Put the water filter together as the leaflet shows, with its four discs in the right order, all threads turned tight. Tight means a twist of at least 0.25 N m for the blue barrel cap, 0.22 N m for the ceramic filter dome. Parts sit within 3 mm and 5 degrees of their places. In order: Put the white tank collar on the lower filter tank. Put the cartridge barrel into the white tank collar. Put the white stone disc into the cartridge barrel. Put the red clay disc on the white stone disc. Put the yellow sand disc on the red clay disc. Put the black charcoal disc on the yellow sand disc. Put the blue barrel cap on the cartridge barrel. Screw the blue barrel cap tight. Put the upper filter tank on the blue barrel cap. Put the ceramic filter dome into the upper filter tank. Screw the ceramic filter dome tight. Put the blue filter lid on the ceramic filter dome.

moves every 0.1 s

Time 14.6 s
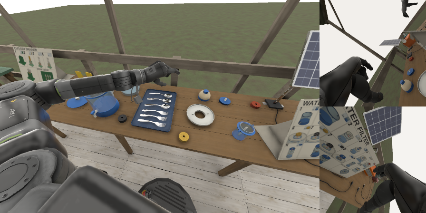C548 R691564279562576480531500595096t515488623i521606624m504606625r487607622l472604602e634550195 L513575360559564549427568498047t515496625i515411625m506457574r490460566l479461560e393556313 E524545

L524535495506508517500
L524535495506508517500
L523534495506508517500
L523533494506508517500
L523534494506509517500
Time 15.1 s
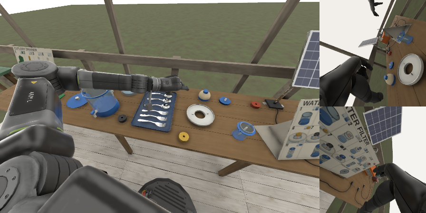C548 R691564279562576480531500595096t515488623i521606624m504606625r487607622l472604602e633550195 L525593358545575549411543516047t515496625i515411625m506457574r490460566l479461560e408546325 E524545

L523534495506508517500
L524534495506508517500
L524534494506508517500
L524533494506508516500
L523533494506508516500
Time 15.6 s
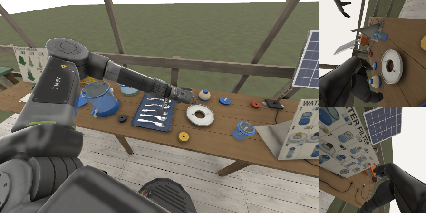C548 R691565279561576480531500595096t515488623i521606624m504606625r487607622l472604602e633550195 L537611356529581552406513532047t515496625i515411625m506457574r490460566l479461560e433536333 E524545

L523534493506509517500
L521532496505508515500
L517528500504506511500
L511525505503503507500
L507523509
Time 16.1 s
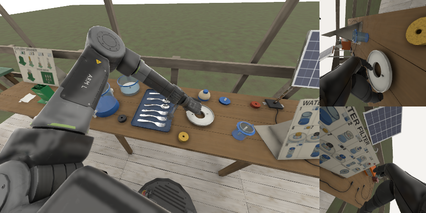C548 R691565279561576480531500595096t515488623i521606624m504606625r487607622l472604602e633550195 L546627356517581556410489543047t515496625i515411625m506457574r490460566l479461560e460532334 E524545

L503517509
hold
hold
hold
L499499499
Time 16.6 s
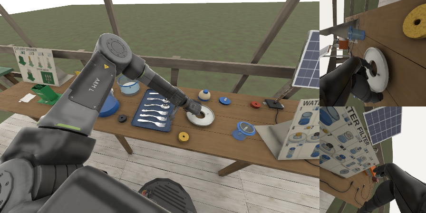C548 R691564279561576480531500595096t515488623i521606624m504606625r487607622l472604602e633550195 L547632358516581556410488543047t515496625i515411625m506457574r490460566l479461560e462535334 E524545

L499501501
L500506505
L501512509
L502515511
L502513510
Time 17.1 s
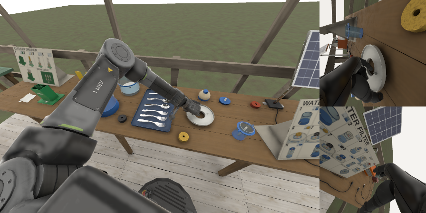C548 R691565279561576480531500595096t515488623i521606624m504606625r487607622l472604602e633550195 L548636361516581556410488543047t515496625i515411625m506457574r490460566l479461560e464539334 E524545

L500507506
hold
L499499499
hold
hold
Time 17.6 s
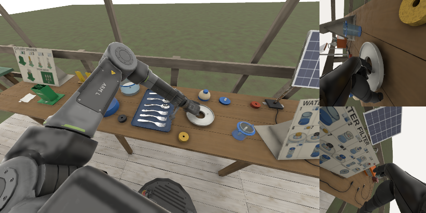C548 R691565279561576480531500595096t515488623i521606624m504606625r487607622l472604602e633550195 L549638363516581556410488543047t515496625i515411625m506457574r490460566l479461560e465541335 E524545

hold
hold
L498498499
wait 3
Lt500499500i500503500
Lt500493500i500509500
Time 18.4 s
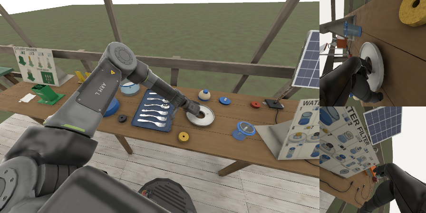C548 R691565279561576480531500595096t515488623i521606624m504606625r487607622l472604602e633550195 L548638362516581556410488543045t515495625i515412625m506457574r490460566l479461560e465541335 E524545

Lt500489500i500512500
Lt500490500i500512500
Lt499490500i499512500
Lt500502500i500501500
Lt500492499i501508499m500500499r500499498l500500499
Lt501482497i502518496m500500497r500500497l500500497
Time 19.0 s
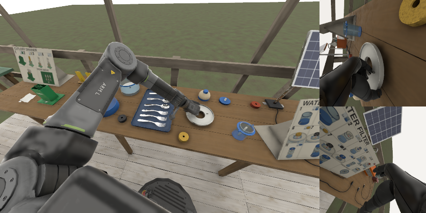C548 R691565279561576480531500595096t515488623i521606624m504606625r487607622l472604602e633550195 L548638362516581556410488543031t515486625i515424626m506457574r490460565l479461559e465541335 E524545

L498497499t502474495i503524494r500500497l501500497
L497485496i503524494m500500497r500500497
L493472492t501473494i503527493m500500497r500500497l501499497
L479465494500498500500t502473494m500500497r500500497
L464468497500496500500m500500497r500500497l500500498
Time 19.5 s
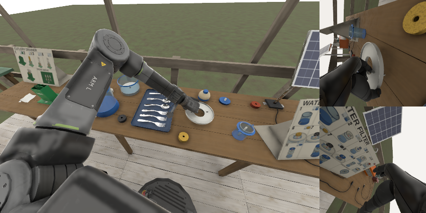C548 R691565279561576480531500595096t515488623i521606624m504606625r487607622l472604602e633550194 L545630360516581556410488542029t514484624i515424625m506457569r490460561l479460555e461533334 E524545

L452472502500495499500m500500497r500500497l500500498
L447477505500495500500
L445480506499495500500m500500497r500499498l500499498
L446481506499495500500e448489489
L446481506500494500500e440499487
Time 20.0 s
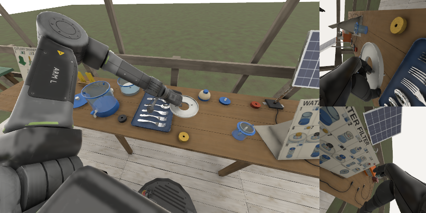C548 R691565279561576480531500595096t515488623i521606624m504606625r487607622l472604602e633550195 L517617363511581557406489533028t515484624i515424625m506457564r491459557l479460552e436523330 E524545

L445480506500494500500m500499498r499499499l500499499e438504483
L445480506500495500500e439506478
L445480506500495500500e440511474
L446481505500495501500m500499500r500498499e439521470
L446480506500494501500e439532466
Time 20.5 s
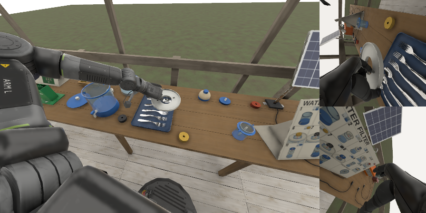C548 R691564279561576480531500595096t515488623i521606624m504606625r487607622l472604602e633550195 L490608365505581558404489524029t515484624i515424625m506455563r490458556l478459551e405528318 E524545

L446481506499494500500e443542463
L446481506499495500500e452542462
L444481506500495500500e461538461
L444480507500494500500e468532462
L444480508500494500500
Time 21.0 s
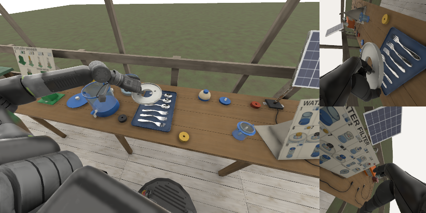C548 R691564279561576480531500595096t515488623i521606624m504606625r487607622l472604602e634550195 L463598368500581558402490515029t515484624i515424625m506455563r490457556l478459551e382548299 E524545

L445480508500494501500
L446481508500494501500
L445481507500494501500
L445480508500494500500
L445480508500494500500
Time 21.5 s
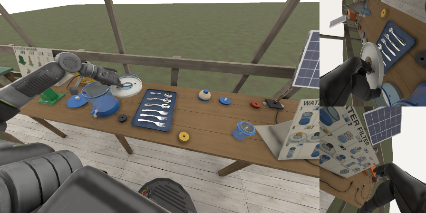C548 R691564279562576480531500595096t515488623i521606624m504606625r487607622l472604602e634550195 L435589371495581558401489506029t515484624i515424625m506455563r490457556l478459551e375559285 E524545

L445480508499493501500
L445482508499493501500
L445485508500494501500
L444490508500494500500
L443496507500494500500
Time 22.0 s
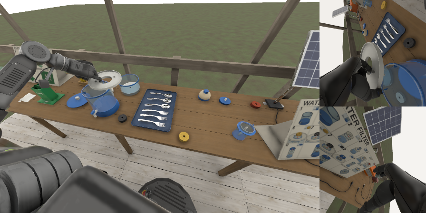C548 R691564279562576480531500595096t515488623i521606624m504606625r487607622l472604602e634550195 L407582374489581557401489496029t515484624i515424625m506455563r490457556l478459551e373562279 E524545

L444503507500494500500
L450509506500494501500
L460513505500495501500e500504498
L475518503e500505499
L489520502e500506497
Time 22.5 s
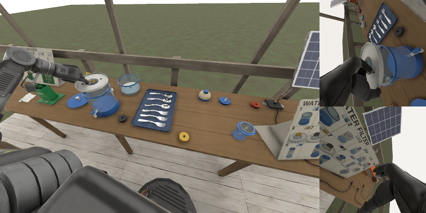C548 R691564279562576480531500595096t515488623i521606624m504606625r487607622l472604602e634550195 L387589377485581556401489489029t515484624i515424625m506455563r490457556l478459551e373564277 E524545

L497515501
hold
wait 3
L501499500
L502499500
hold
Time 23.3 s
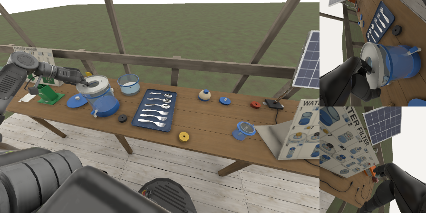C548 R691564279562576480531500595096t515488623i521606624m504606625r487607622l472604602e634550195 L387591377484581556401488489029t515484624i515424625m506455563r490457556l478459551e373565276 E524545

hold
L501499501
hold
hold
L501504500499500497500
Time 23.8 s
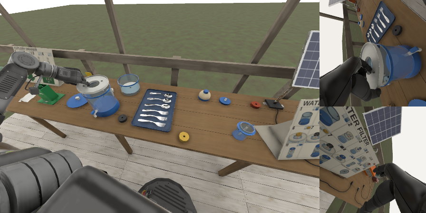C548 R691564279562576480531500595096t515488623i521606624m504606625r487607622l472604602e634550195 L387591377485581556401489489029t515484624i515424625m506455563r490457556l478459551e373565277 E524545

L501509500499500495500
L500512500
L500513500
L501513500500500499500
L501512499
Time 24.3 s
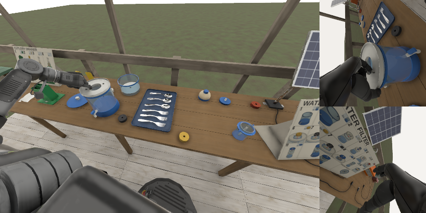C548 R691564279562576480531500595096t515488623i521606624m504606625r487607622l472604602e634550195 L387598377488583555401493489029t515484624i515424625m506455563r490457556l478459551e373566276 E524545

L500507500
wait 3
Lt502487498i502514498
L501499500t501500500i500500501
L501498500t500501500i500499500
L501495500t500501500i500499500
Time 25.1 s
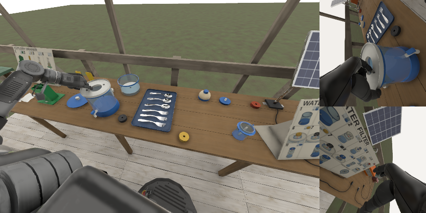C548 R691564279562576480531500595096t515488623i521606624m504606625r487607622l472604602e634550195 L387599377488582555401493489033t514486624i515422626m506455563r490457556l478459551e373566276 E524545

L501484500t500501500i500499499
L504472499t500502500i500498500
L520472494500502500500t500507500i500492500m500501504r500501504l500500502
L537480489500504500500t500512500i500487500m500501506l500501503e500504497
L549490484500505500500t500513500i500486500m500500506r500502507l501502506
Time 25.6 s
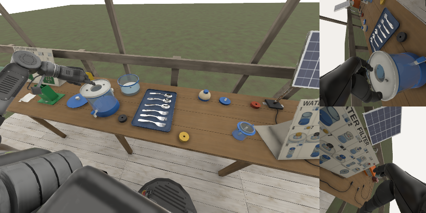C548 R691564279562576480531500595096t515488623i521606624m504606625r487607622l472604602e634550195 L395589375490582556401493492043t514493625i515414626m506456566r490458559l478459553e373566276 E524545

L552496483501506499500m500500506
L553501482501506499500t501503500m500501505r500499503l500500503
L553501483500506499500m500501504r500500502l500500502e500502499
L554501483500506499500l500500502e501501503
L555500482500507499500r500501502
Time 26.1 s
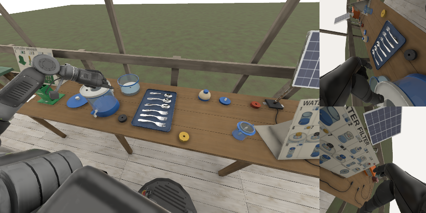C548 R691564279562576480531500595096t515488623i521606624m504606625r487607622l472604602e634550195 L422589366496582557400494502055t515501625i515405626m506457574r490459565l479461558e373567274 E524545

L554500482501507498500
L554501482501507498500
L553501483500506499500
L553501483500506499500
L553501483500506499500
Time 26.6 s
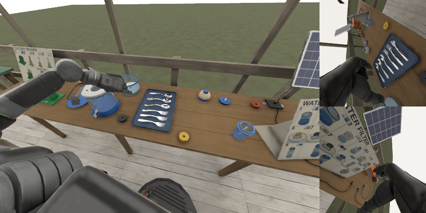C548 R691564279562576480531500595096t515488623i521606624m504606625r487607622l472604602e634550195 L449589357503581558401495512055t515501625i515405626m506457574r490459566l479461559e373561280 E524545

L554502483501507499500
L553502484501507499500
L554503483500506498500
L554504484500506498500
L554504484501506499500e524473538
